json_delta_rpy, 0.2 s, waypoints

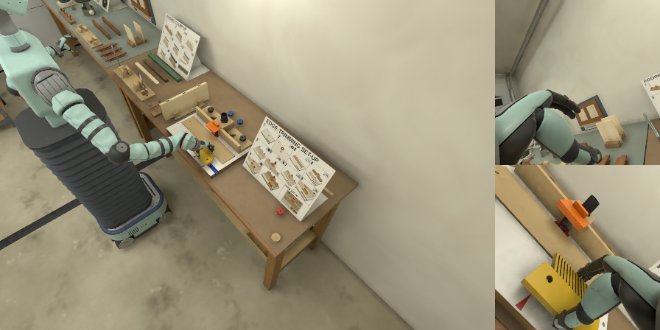R 439 -474 62, -1 -1 -100, 100 2 -1, 62, tips 12 3 105, 17 78 107, 3 77 106. L 253 618 253, 78 14 -61, -46 -54 -71, 60, tips 12 -3 104, 18 -76 105, 4 -76 105. Base. Camera 18 -1332 1182, 39 47 -80, 77 -64 0

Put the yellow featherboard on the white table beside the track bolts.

{"right": {"position": {"x": -0.3, "y": 0.0, "z": -0.9}, "grip": 0.59, "thumb": {"thumb_x": 0.4, "thumb_y": 30.9, "thumb_z": -3.6}, "index": {"index_x": -0.5, "index_y": -15.7, "index_z": 0.7}, "middle": {"middle_x": 0.4, "middle_y": -15.8, "middle_z": -1.9}}, "left": {"position": {"x": -0.2, "y": 0.4, "z": -0.2}, "thumb": {"thumb_x": 0.2, "thumb_y": 0.5, "thumb_z": -0.2}, "index": {"index_x": 0.0, "index_y": -0.3, "index_z": 0.2}, "middle": {"middle_x": -0.1, "middle_y": -0.7, "middle_z": 0.0}}}
